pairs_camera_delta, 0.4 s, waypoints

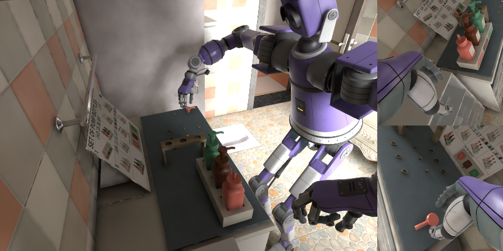R -5 -118 1244, 5 82 58, -55 50 -66, 42, tips 15 18 124, 24 75 126, 6 75 125, -10 40 66. L 267 190 455, 5 82 57, 91 20 -35, 50, tips 15 -14 124, 23 -79 125, 6 -80 125, -10 -40 66. Base. Camera 1497, -5 -82 -57

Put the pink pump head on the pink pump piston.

R: position x=+1 y=+18 z=+13 rotation rx=+0.0 ry=+0.0 rz=+0.1 grip=-1 thumb thumb_x=+0 thumb_y=+0 thumb_z=+0 index index_x=+0 index_y=+0 index_z=+0 middle middle_x=+0 middle_y=+0 middle_z=+0 ring ring_x=+0 ring_y=+0 ring_z=+0 | L: position x=+0 y=+0 z=+0 grip=-1 thumb thumb_x=+1 thumb_y=+0 thumb_z=+0 index index_x=+0 index_y=+0 index_z=+0 middle middle_x=+0 middle_y=+0 middle_z=+0 ring ring_x=+0 ring_y=+0 ring_z=+0 | base forward=+0 left=+0 turn_left=+0.0
